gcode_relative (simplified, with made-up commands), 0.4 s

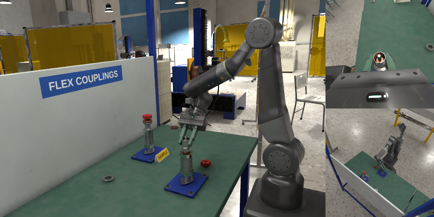R 411 76 191, 1 77 -64, 100 -1 0, 31. Base. Camera 11 912 580, 50 -83 -26, -86 -50 -5

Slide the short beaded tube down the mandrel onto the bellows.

G91 G1 X-0.1 Y-0.5 Z-11.0 A0.0 B0.0 C0.0 S21.6
